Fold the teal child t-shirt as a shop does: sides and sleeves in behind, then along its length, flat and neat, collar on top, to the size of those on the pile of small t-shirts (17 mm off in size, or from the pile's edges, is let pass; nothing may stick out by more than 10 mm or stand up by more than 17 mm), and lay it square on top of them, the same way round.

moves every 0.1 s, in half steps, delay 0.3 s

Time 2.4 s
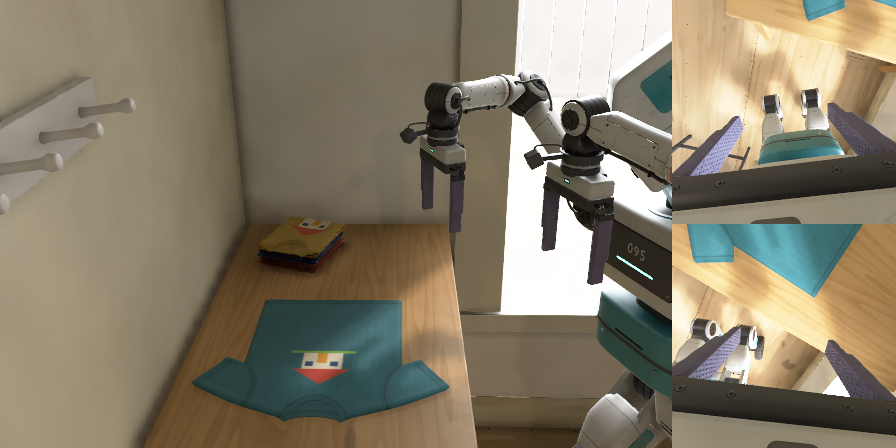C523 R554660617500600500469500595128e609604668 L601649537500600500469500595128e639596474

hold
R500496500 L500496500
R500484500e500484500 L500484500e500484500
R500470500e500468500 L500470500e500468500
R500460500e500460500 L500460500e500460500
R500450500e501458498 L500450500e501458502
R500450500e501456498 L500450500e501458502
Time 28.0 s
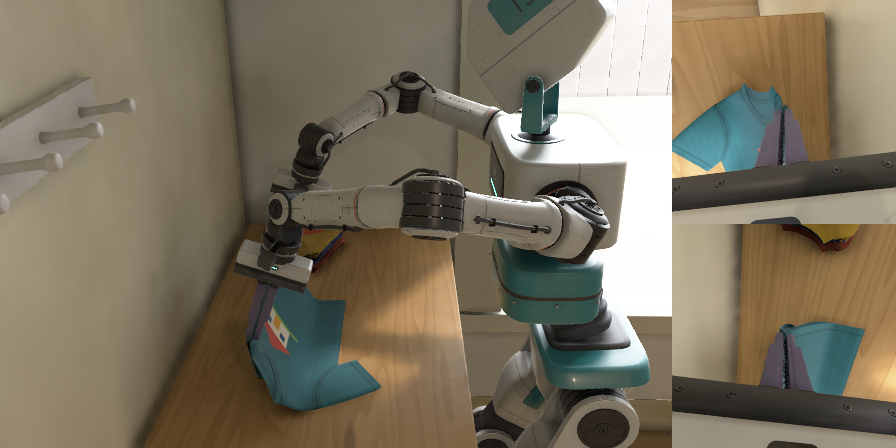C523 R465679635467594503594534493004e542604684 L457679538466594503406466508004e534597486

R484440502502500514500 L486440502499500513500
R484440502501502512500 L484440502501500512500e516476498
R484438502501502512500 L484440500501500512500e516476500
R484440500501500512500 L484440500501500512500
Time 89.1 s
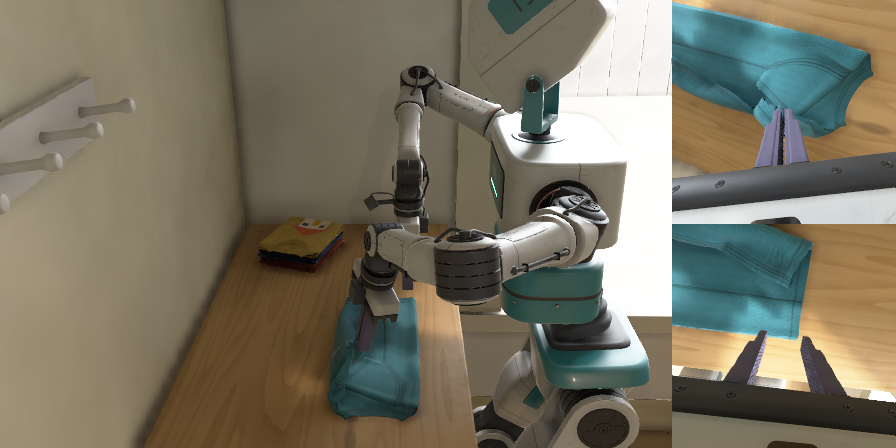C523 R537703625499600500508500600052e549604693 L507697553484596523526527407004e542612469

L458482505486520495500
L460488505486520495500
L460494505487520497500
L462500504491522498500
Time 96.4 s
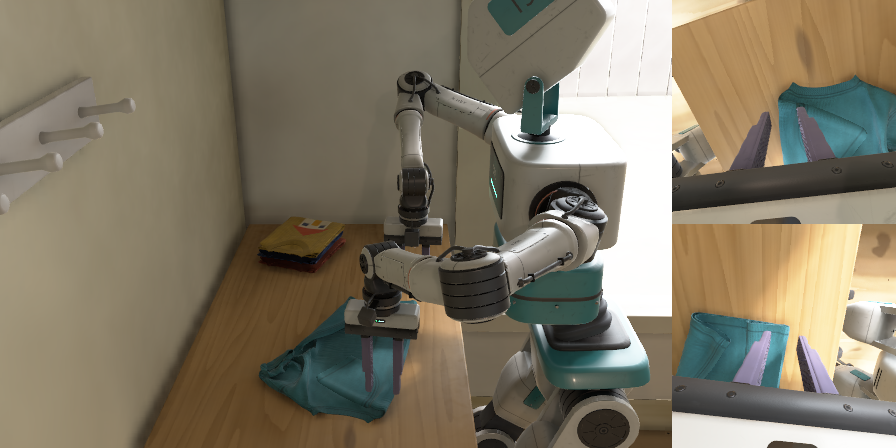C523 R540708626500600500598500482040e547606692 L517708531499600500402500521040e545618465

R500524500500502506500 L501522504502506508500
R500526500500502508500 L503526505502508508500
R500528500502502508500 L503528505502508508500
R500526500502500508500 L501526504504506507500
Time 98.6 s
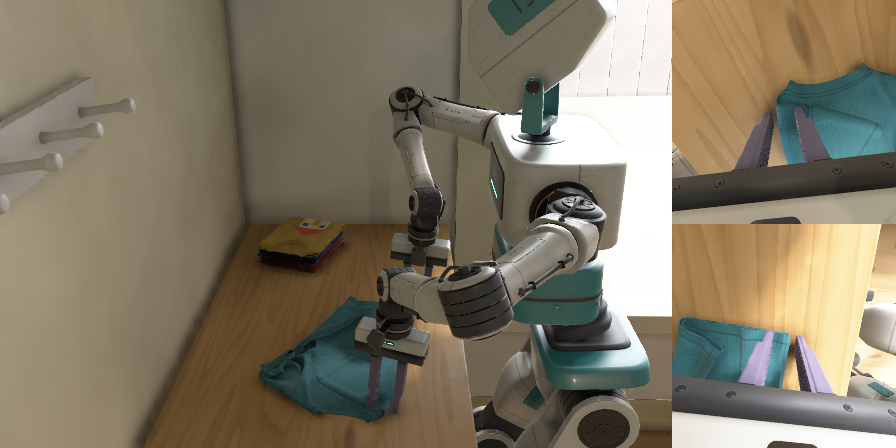C523 R540719625490599503597510480033e543615689 L517719533489599504406489531033e545624464

R500506500 L500506500
hold
hold
R500504500 L500504500
hold
hold
R500504500500500500493 L500504500500500500493
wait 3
L500504500500500500493
R500504500500500500493
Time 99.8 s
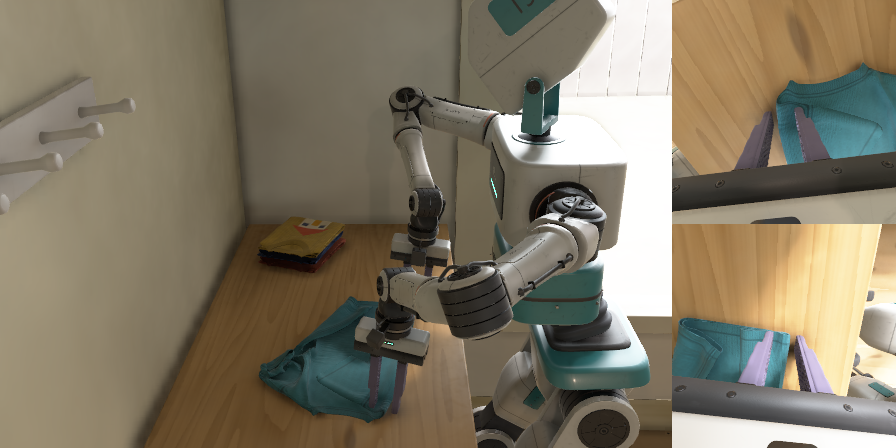C523 R540719625490599503597511480033e543615689 L517719533490599503406489531033e545624464

L502506499499500498493
R502506501499500498493
L504506499499500498496
R502508501499500498496
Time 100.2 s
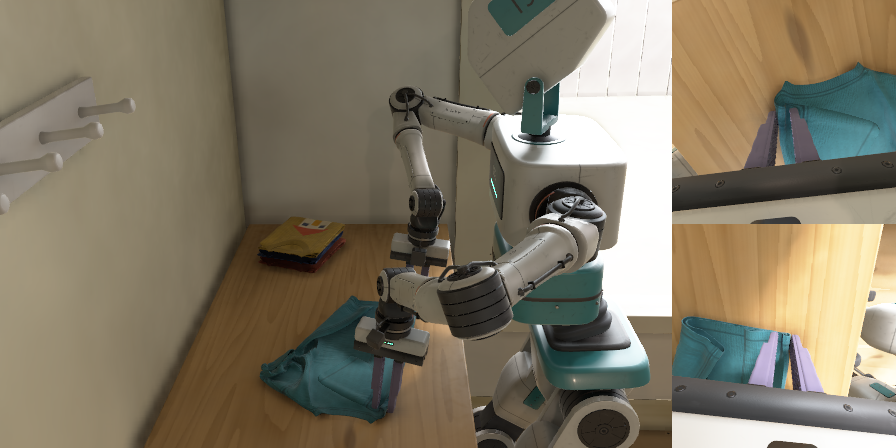C523 R539719625489599503597511480019e542615689 L517719533489599504406488532019e545624464

L503506497499500498497
R504506501499500498497
L503508497499498498497
R502508499499500498497
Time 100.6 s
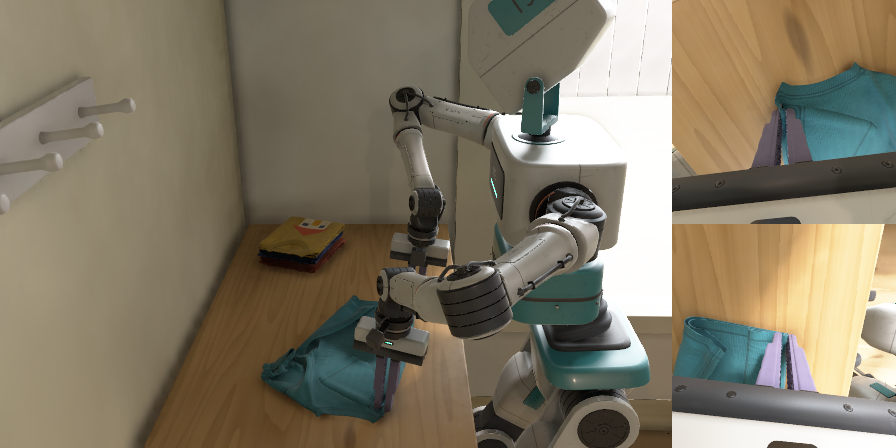C523 R539719626489599502597511480009e543615689 L517719533489599504406488532009e545624465

L503506497499500498500
R502506501
hold
L502508499499500498504
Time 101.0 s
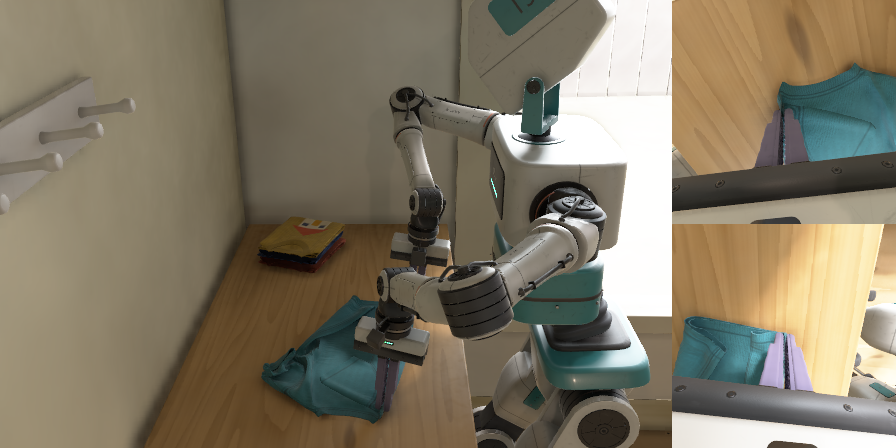C523 R539719626489599502597511480004e543615689 L517719533489599504406488531004e545624464

R502506499500500500504
L503506497
hold
hold
hold
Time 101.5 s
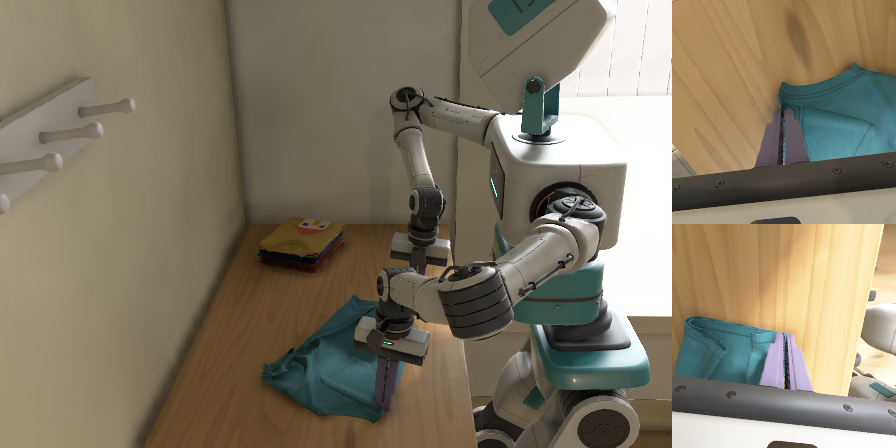C523 R539719626489599502597512480004e543615689 L517719533489599504406488531004e545624464

R502508499
hold
L501508498
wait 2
R498500501 L499500498
R492490502 L496490499498498501500
R482478503501498502500 L490478501499496502500
R474466503501498504500 L486464502501496504500
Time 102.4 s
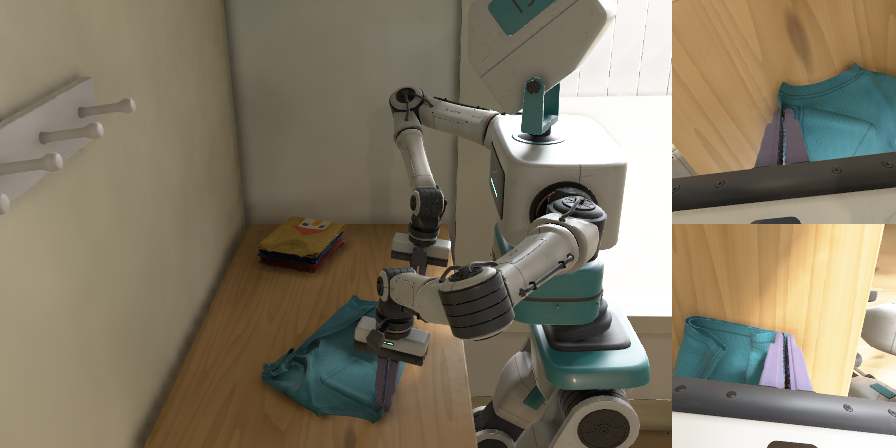C523 R540719625488599502597512480004e543615689 L517719533489599504406488531004e546624464

R470456504501498504500 L482454501501496504500
R466450505501498504500 L478448502499496504500
R464448506502496506500e517464508 L475446500500494506500
R464450506502496506500e516464506 L476448502500494506500
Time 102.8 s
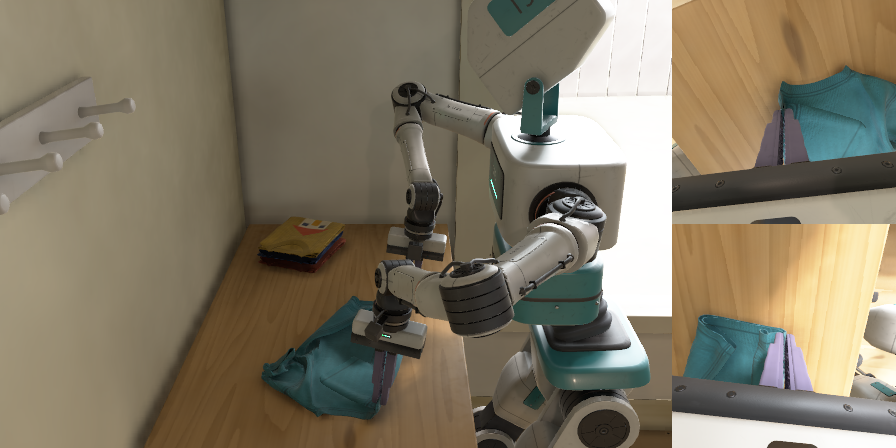C523 R536714626487599502597513481004e544612691 L515714533488599504405487529004e546622464

R464450504502498506500e514472507 L475448500500494506500
R462450504502498506500e514476507 L473448501502494506500
R462452504500498506500e516476506 L471450502502496506500
R462452506500498508500e518476505 L469452502500496508500
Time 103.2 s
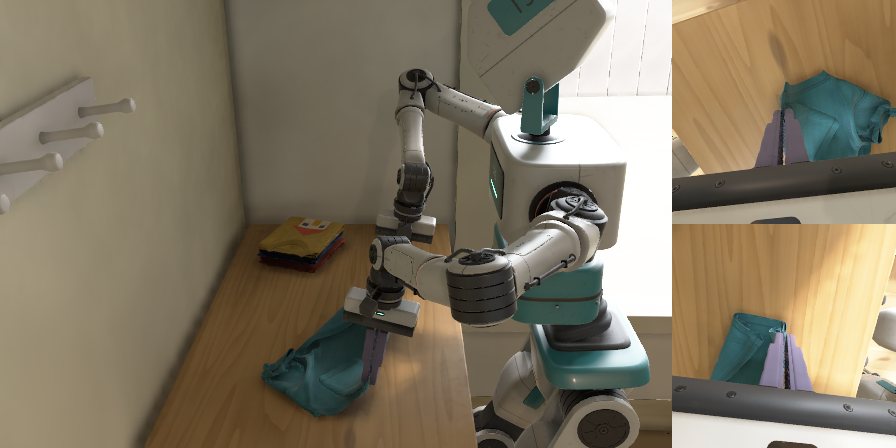C523 R528703627484599503597517484004e548604693 L510703534483599503405483526004e547618463

R460452507501498510500 L468452503501496510500
R460452505503498510500 L468452505501496510500
R460452505502500508500 L468452503500496508500
R457452503501500510500 L465452501500498508500e498480507
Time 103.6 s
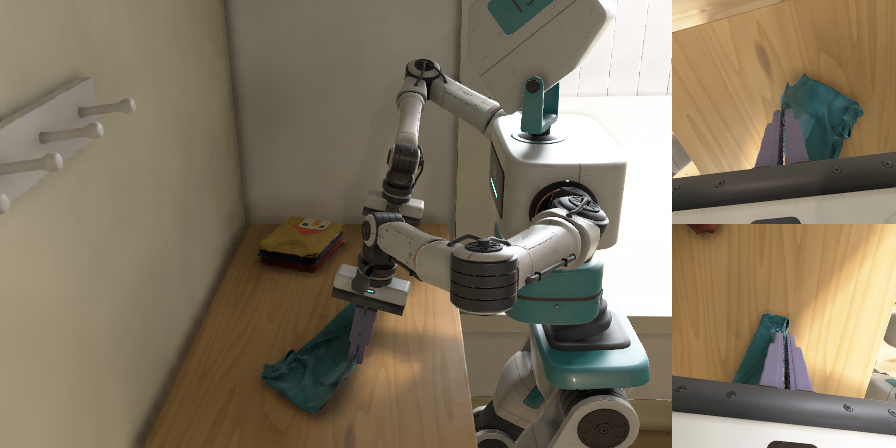C523 R520692628479598503597521485004e552599694 L504691534478598503405478522004e548613464

R458454505501498510500 L466454503501498510500e500478506
R458454505501498510500 L464454504501496510500
R458454505501498510500 L463454502501496510500
R458454505501498510500 L463454502501496510500
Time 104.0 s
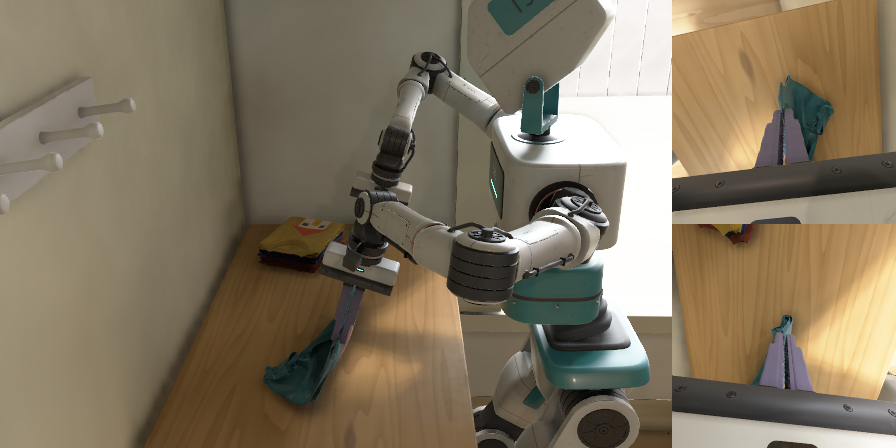C523 R511681629472596503595528486004e554595695 L496680535472596503406472520004e547610465

R458452505501500510500 L464454504501496510500
R458452505501500510500 L464454504500498508500
R457454503502498508500e504482491 L463454502500498508500
R459454503502498508500 L463454502501496510500
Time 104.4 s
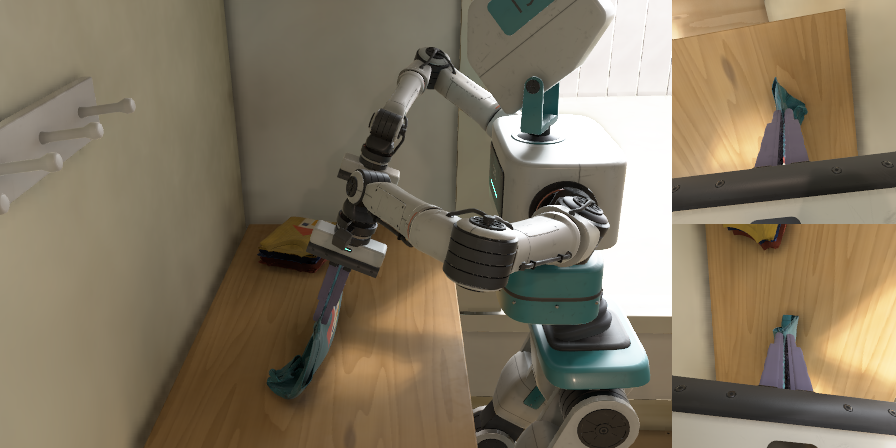C523 R501671630465594503593535488004e556593695 L488670535464593503408464517004e547606467

R459452503501500510500 L463454502503496510500
R460452505500500508500 L466452503502498508500e497480511
R460452505502498506500 L466452503502498506500e495478514
R460452505502498508500 L466452503502496506500e492482517
